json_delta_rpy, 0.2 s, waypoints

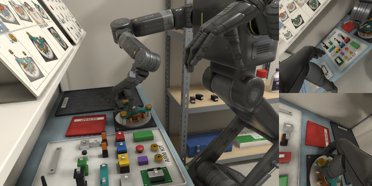R 434 -78 815, -1 0 -100, 71 -71 0, 37, tips 15 21 124, 24 73 126, 6 73 126, -10 41 64, -22 40 58. L 303 262 1052, -1 0 -100, -91 41 1, 96, tips 15 12 123, 21 -106 124, 4 -106 125, -13 -107 122, -28 -104 102. Base. Camera 648 648 1185, -34 -86 -38, -92 38 -4

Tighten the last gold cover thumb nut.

{"right": {"position": {"x": -1.6, "y": -2.1, "z": 5.3}, "grip": 0.45, "thumb": {"thumb_x": 0.0, "thumb_y": -4.0, "thumb_z": 0.0}, "index": {"index_x": 0.0, "index_y": 4.0, "index_z": 0.0}, "middle": {"middle_x": 0.0, "middle_y": 4.0, "middle_z": 0.0}, "ring": {"ring_x": 0.0, "ring_y": 0.0, "ring_z": 1.7}, "little": {"little_x": 0.0, "little_y": -1.0, "little_z": 1.0}}, "left": {"position": {"x": -0.4, "y": 0.3, "z": 0.2}}}
